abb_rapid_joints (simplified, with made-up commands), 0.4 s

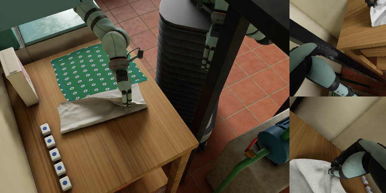R joints 24 52 -47 113 18 -44 62, 471 -163 56, 30 15 -94, 85 40 34, 0, tips 12 32 105, 16 44 106, 3 40 106. L joints 8 5 -53 143 87 153 154, 276 51 145, 0 0 -100, -100 0 0, 81, tips 13 10 103, 18 -89 104, 3 -89 105. Torso joints 258. Camera 904 21 783, -54 -16 -83, -28 96 0
T_ROB_R: MoveAbsJ [24.1,51.9,-47.1,113.2,18.5,-44.1,62.0], v10, fine, tool0;
T_ROB_R: g_MoveTo 0.0;
T_ROB_R: Set_thumb [12.2,32.2,105.0];
T_ROB_R: Set_index [16.4,43.5,105.7];
T_ROB_R: Set_middle [3.2,39.6,105.9];
T_ROB_L: MoveAbsJ [8.2,5.0,-52.6,142.8,87.4,152.6,154.0], v10, fine, tool0;
T_ROB_L: g_MoveTo 80.6;
T_ROB_L: Set_thumb [12.7,10.3,103.3];
T_ROB_L: Set_index [17.8,-89.0,104.3];
T_ROB_L: Set_middle [3.4,-89.5,105.3];
Set_torso [258.2];

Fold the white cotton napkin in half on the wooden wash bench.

T_ROB_R: MoveAbsJ [25.1,50.0,-48.4,108.3,15.2,-37.3,59.0], v50, fine, tool0;
T_ROB_R: Set_thumb [13.6,47.5,99.4];
T_ROB_R: Set_index [16.3,32.9,101.4];
T_ROB_R: Set_middle [3.5,33.9,103.2];
T_ROB_L: MoveAbsJ [8.1,5.0,-52.6,142.8,87.4,152.6,154.0], v10, fine, tool0;
